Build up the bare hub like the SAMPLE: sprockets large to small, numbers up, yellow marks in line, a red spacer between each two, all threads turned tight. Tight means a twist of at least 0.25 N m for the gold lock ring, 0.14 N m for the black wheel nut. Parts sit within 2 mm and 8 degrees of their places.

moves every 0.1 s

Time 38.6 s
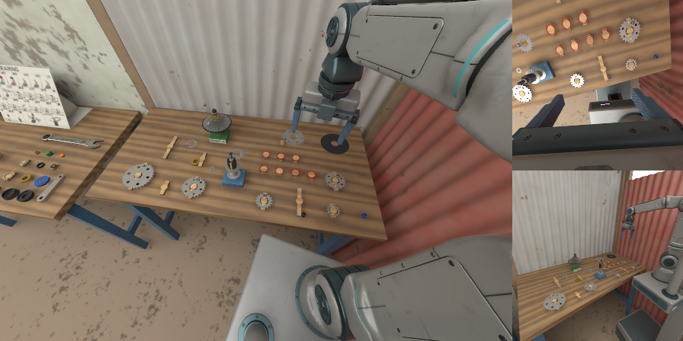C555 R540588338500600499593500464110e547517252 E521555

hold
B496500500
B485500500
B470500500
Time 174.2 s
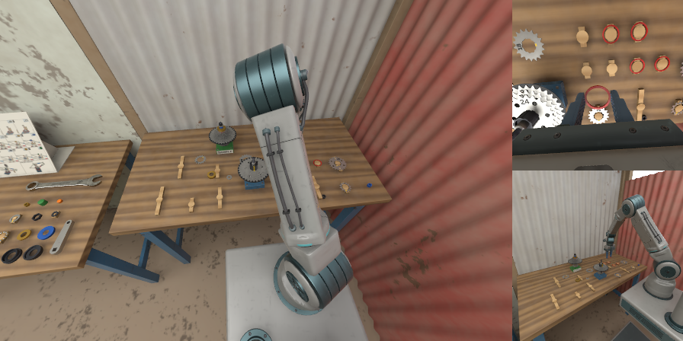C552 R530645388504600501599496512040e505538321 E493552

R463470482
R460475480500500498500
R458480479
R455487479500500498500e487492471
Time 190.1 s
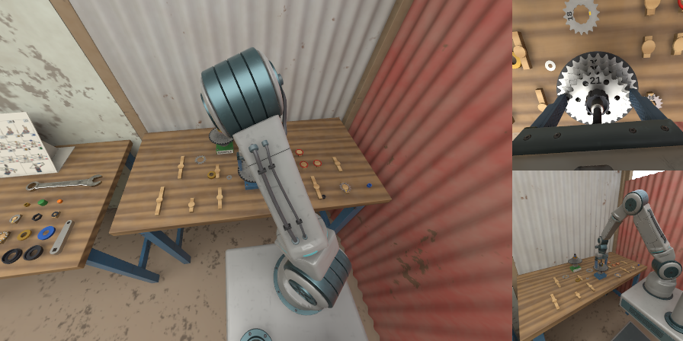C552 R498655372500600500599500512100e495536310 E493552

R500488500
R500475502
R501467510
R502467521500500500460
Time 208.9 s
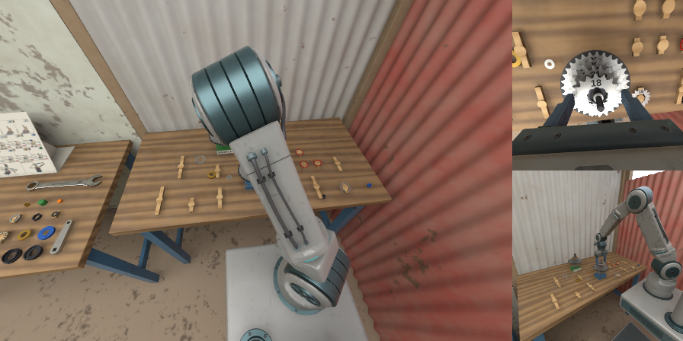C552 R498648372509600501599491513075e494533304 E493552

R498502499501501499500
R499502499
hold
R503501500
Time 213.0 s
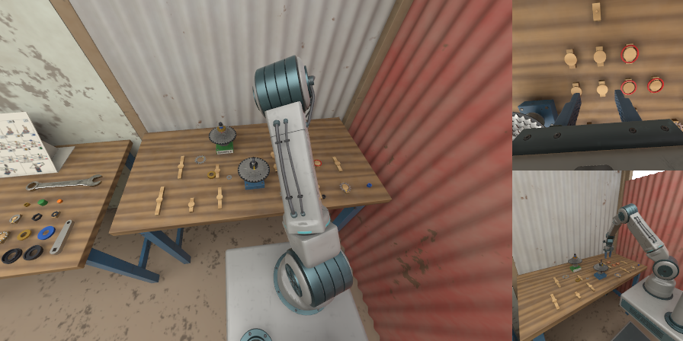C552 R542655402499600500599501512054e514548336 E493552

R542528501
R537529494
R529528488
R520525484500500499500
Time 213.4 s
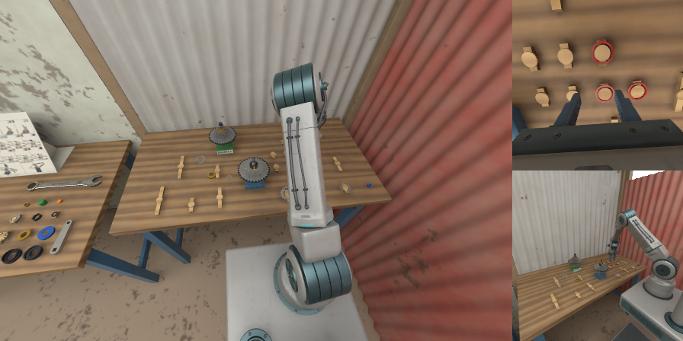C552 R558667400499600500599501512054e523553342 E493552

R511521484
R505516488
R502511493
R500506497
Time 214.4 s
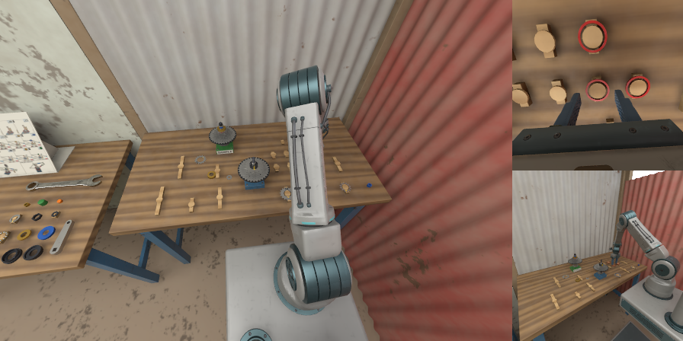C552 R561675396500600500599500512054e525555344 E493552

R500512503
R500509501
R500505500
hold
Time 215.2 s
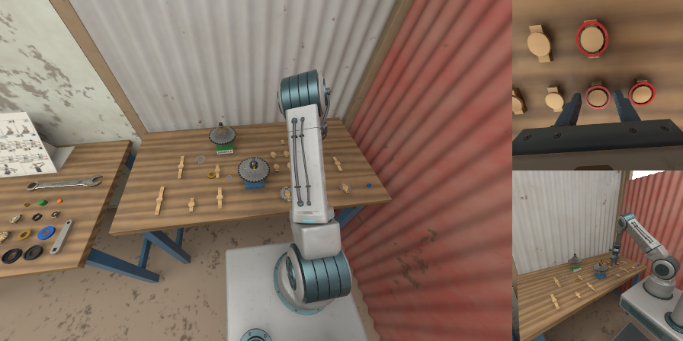C552 R560679397499600500599501512041e526558346 E493552

R500500500500500500500
hold
R500498500
R500487499e494494495
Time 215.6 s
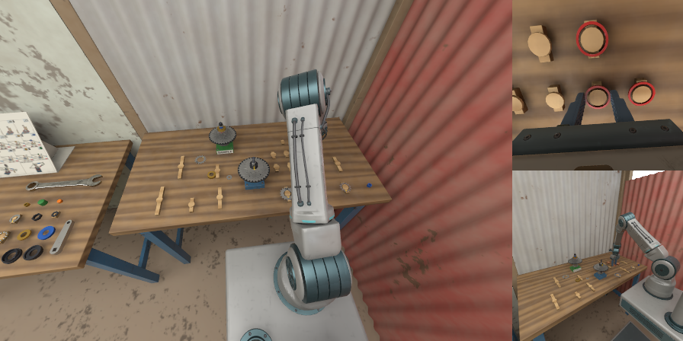C552 R561678396500600500599500512041e526557346 E493552

R498474499
R494461497500500499500
R490454495
R483452493500500498500
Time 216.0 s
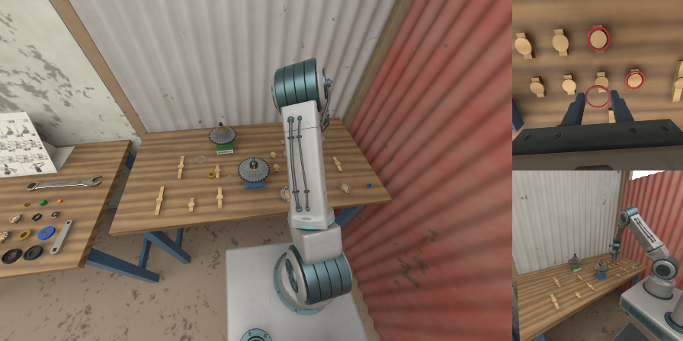C552 R558662395501600500599499512041e522549339 E493552

R476455491
R469460488500500499500
R465464486500500499500
R461468485500500498500
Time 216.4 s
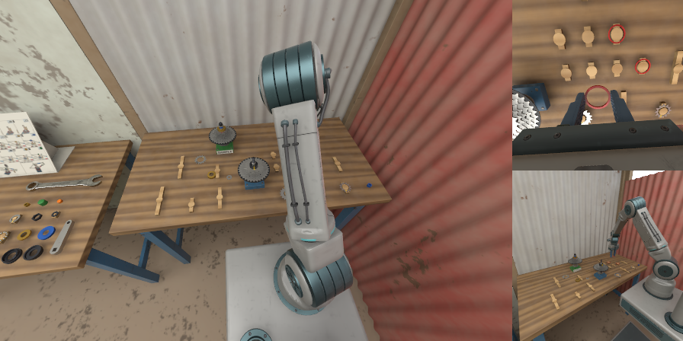C552 R544646390503600501599497512041e515538325 E493552

R457472484500500498500e479483467
R455477483
R454481482500500499500
R453485482500500499500
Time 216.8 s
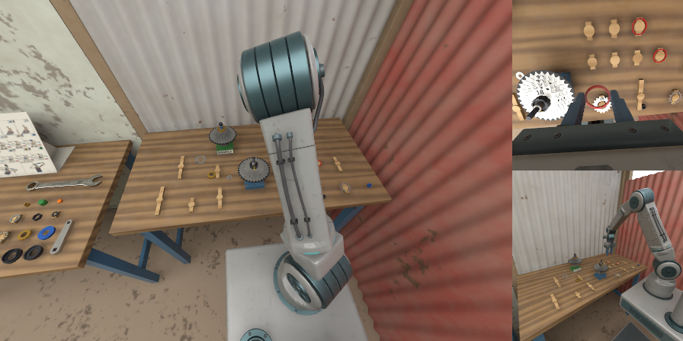C552 R526637383505600501599495512041e508532312 E493552

R451488481500500499500
R450492481500500498500
R452496481
R456506483500500499500
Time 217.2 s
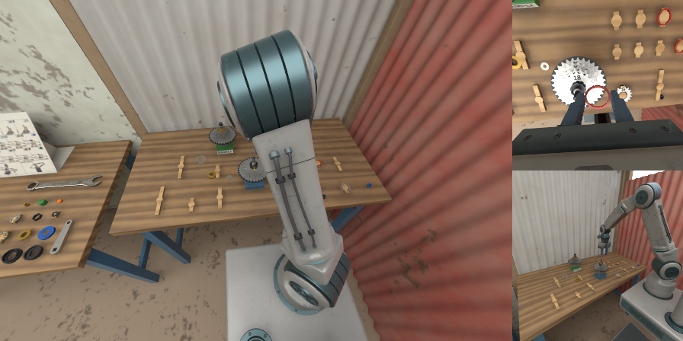C552 R506634375507600501599492512041e503529301 E493552

R464515486e481505493
R478524492e481509503
R492528497e486510510
R500525500500500500500e492509512
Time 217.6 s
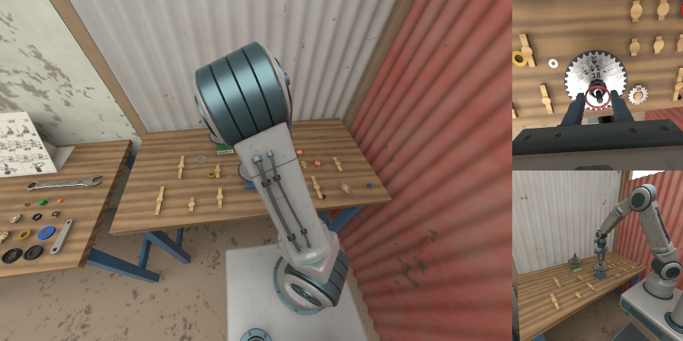C552 R498644372508600501599492512041e496531302 E493552

R501518501
R500509500
hold
hold
R500500500
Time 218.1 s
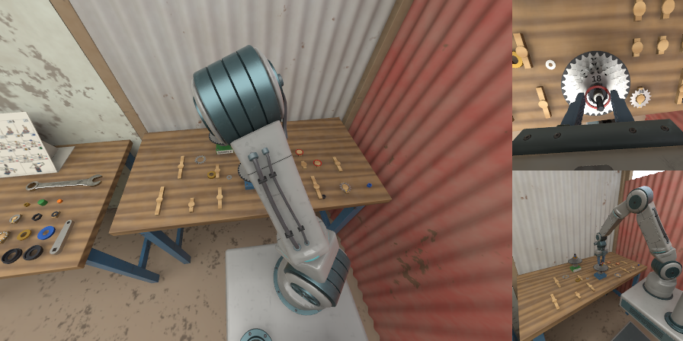C552 R498647372508600501599492512041e495533304 E493552

hold
R500502500500500498500
R500504500500500497500
R501505500500500497500
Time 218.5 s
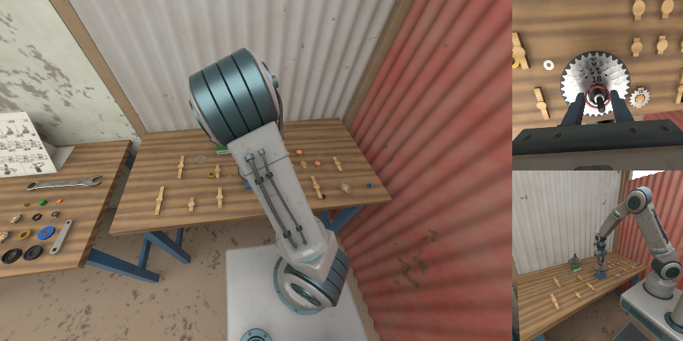C552 R498648372511599501599489512041e493534304 E493552

R503503501
R504501501500500501500
R503500501500500503500
R502501500500500505500
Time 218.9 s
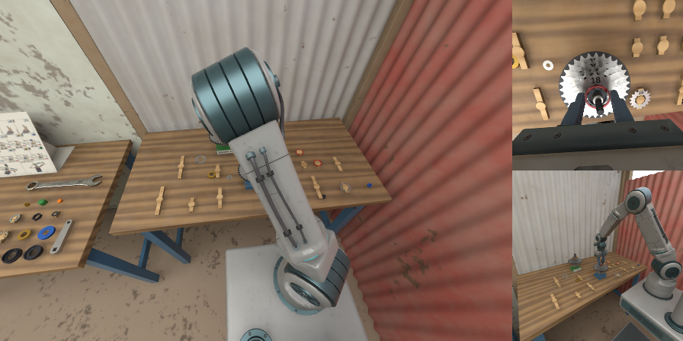C552 R499649373509600501599491512041e494534305 E493552

R502502500499500506500
R501502500499500506500
R500502500499500505500
R500502500500500503500
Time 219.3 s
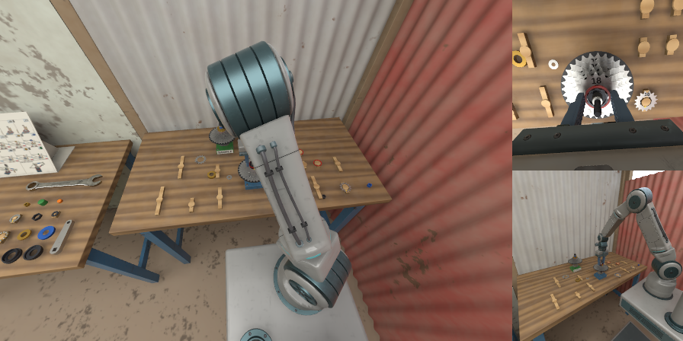C552 R498650373500600500599500512041e498533307 E493552

R500504500
R500506500
R500507500
R500506500
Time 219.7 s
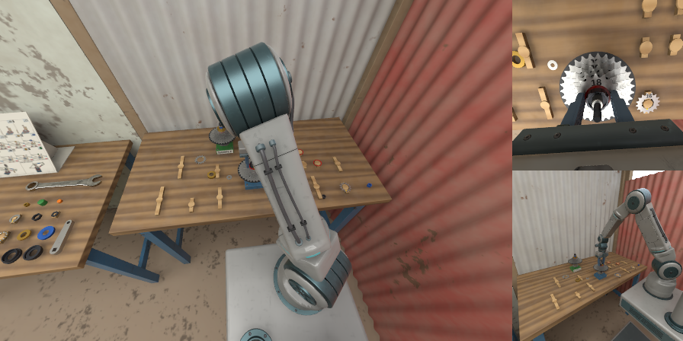C552 R498652373500600500599500512041e498534308 E493552

hold
hold
R500500500
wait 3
R500500500500500500513
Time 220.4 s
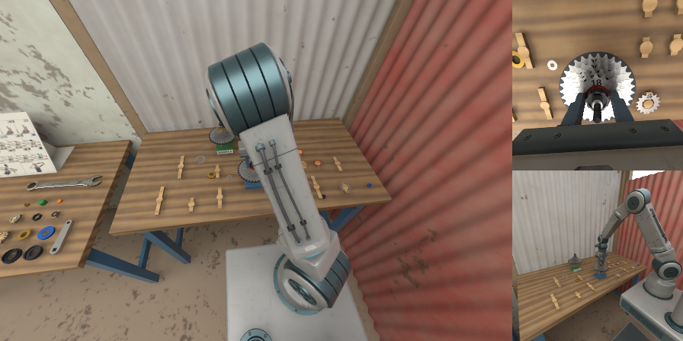C552 R498652373500600500599500512041e498534308 E493552

hold
hold
hold
R500497500
R500486500
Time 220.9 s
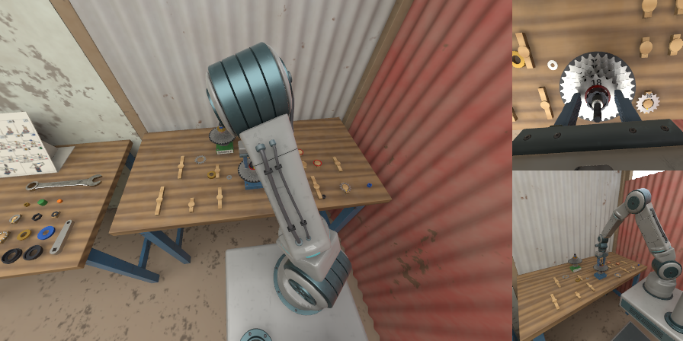C552 R498651373500600500599500512054e498534308 E493552

R501475497
R505470487
R511474475500501500527
R521486465
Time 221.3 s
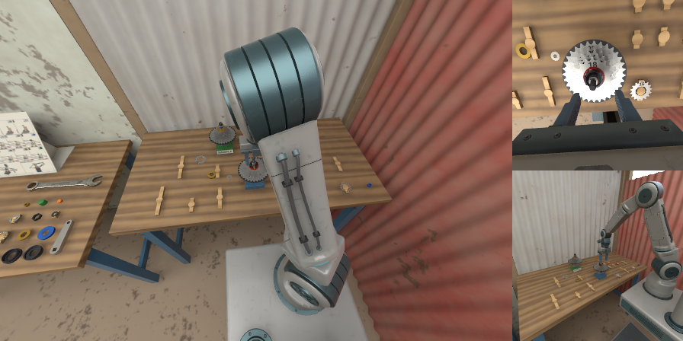C552 R501641366500600501599500512071e504527299 E493552

R529500461
R535511463499501500500
R538518468
R540524474
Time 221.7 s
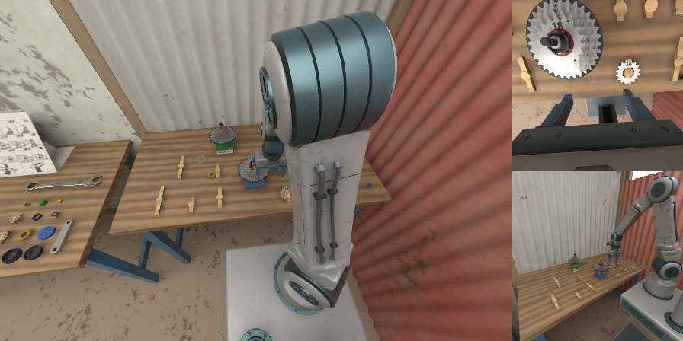C552 R516646351499600500599501511081e514522292 E493552

R541529479500501499500
R540534486
R536537494
R530538504500501500500
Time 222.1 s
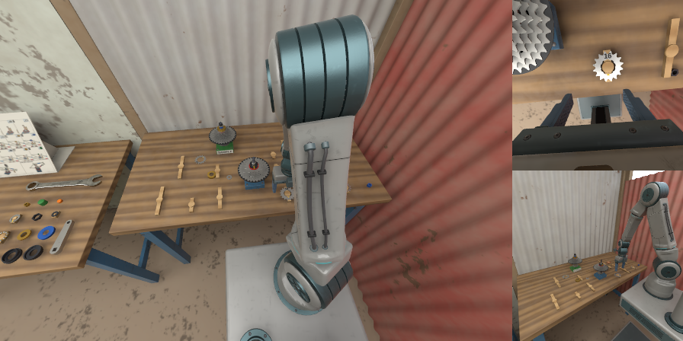C552 R531660346500600500600500510081e516525301 E493552

R523537511e501521549
R513531517500501500500e500522543
R505525518e500519533
R500518513e502514523
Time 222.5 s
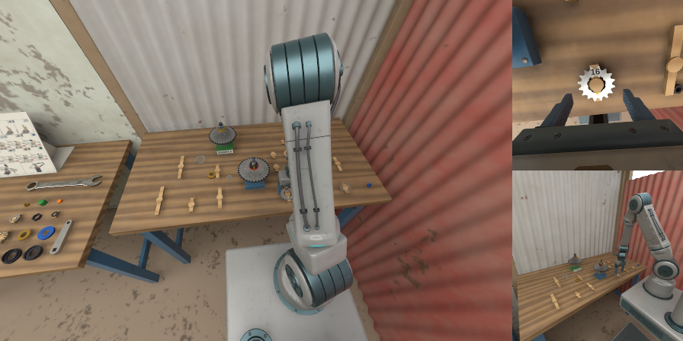C552 R536672352500600500600500508081e517534319 E493552

R499513506500500500500e502509515
R499507502
R500502501
hold
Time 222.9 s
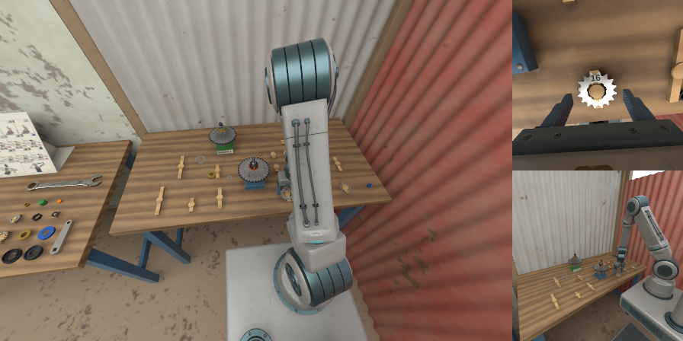C552 R536675354500600500600500508081e517536323 E493552

hold
hold
R499506501500501500500
R498511502
R499512502
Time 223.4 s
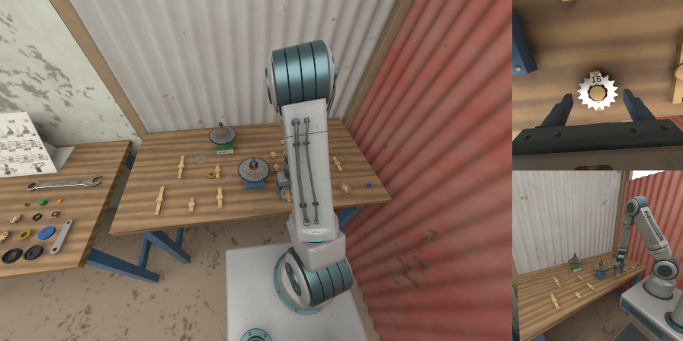C552 R535677354500600500600500508081e517538325 E493552

R500509501
R500505499
hold
R500500500499500500500
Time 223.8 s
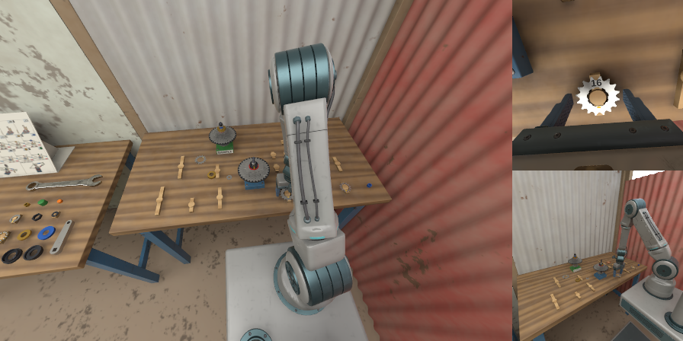C552 R535680354500600500600500508081e518539327 E493552

hold
hold
hold
R500501500501500500474
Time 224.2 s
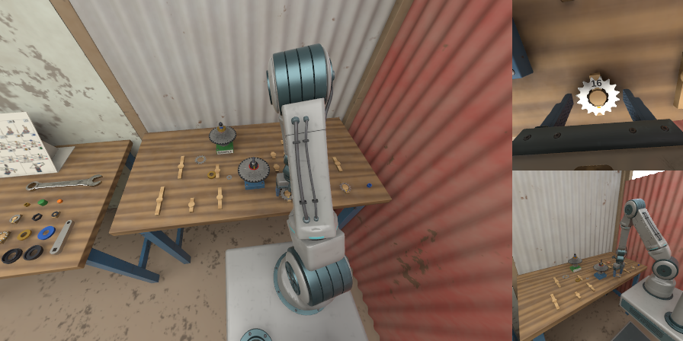C552 R535680354500600499600500508081e518539328 E493552

R500501500
hold
hold
R500498500
R500488500
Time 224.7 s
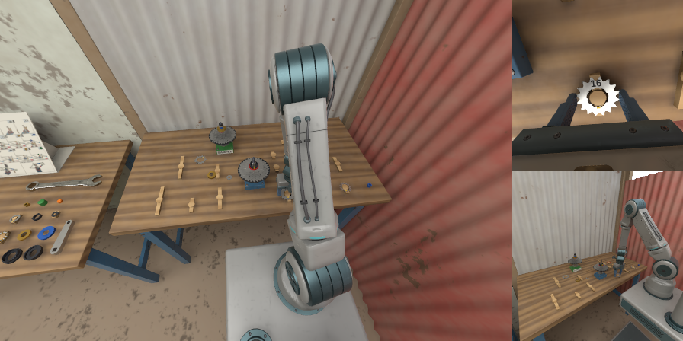C552 R535679354500600500600500508067e518539327 E493552

R500476500500500499500
R499463501500499498500
R496454502
R493450504500499498500
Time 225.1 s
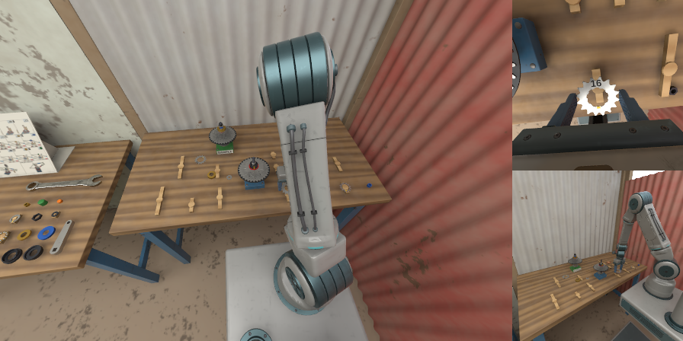C552 R535666355501600500600499508067e513532314 E493552

R490450505
R484452508500499498500
R479454511500499498500
R474458513500499498500
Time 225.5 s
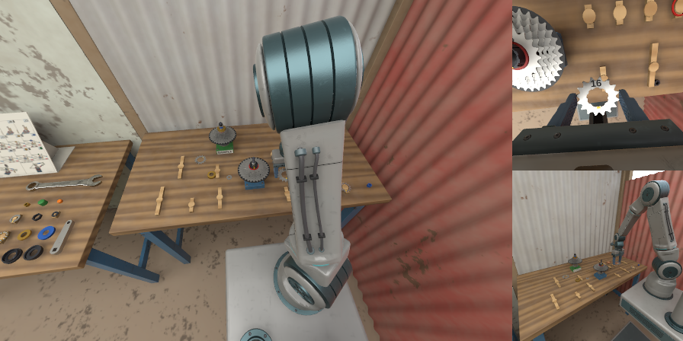C552 R528646358504600500599496510067e513524298 E493552

R469462515
R463470517501499499500
R459478519501499498500e483504497
R455489521500499498500e473509506
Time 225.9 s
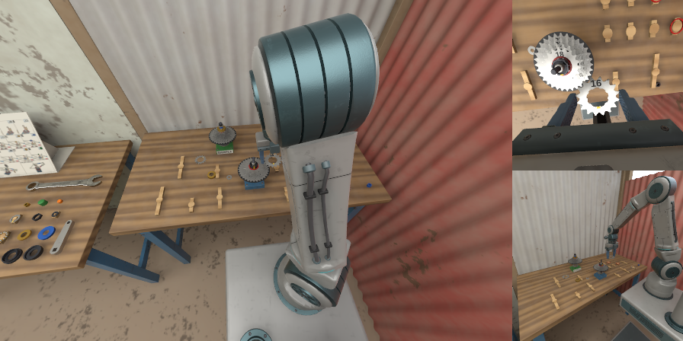C552 R514633365506600501599494511067e510523292 E493552

R455500521500499499500e469513513
R464515517500499499500
R475526512
R487531507
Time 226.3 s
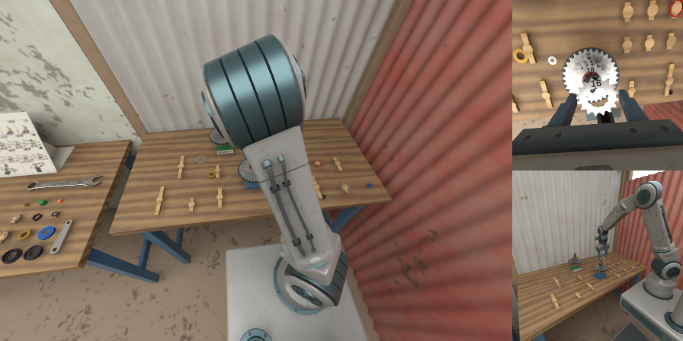C552 R499637372509600501599491512067e498530299 E493552

R496530503
R501524500
R501517499
R500509500
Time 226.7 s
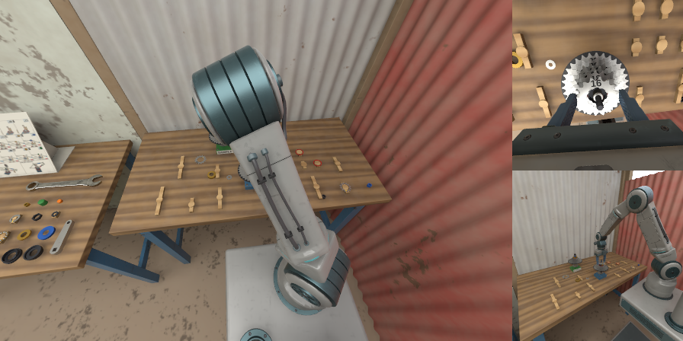C552 R498647373508600501599492512067e494533304 E493552

R500503500
hold
hold
R500501499501500499500
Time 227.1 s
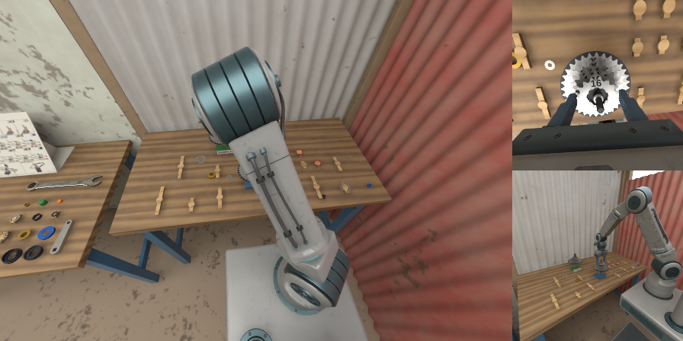C552 R498648373508600501599492512067e494534304 E493552

R499502498501499498500
R499503498501499498500
R500502499
R502501500
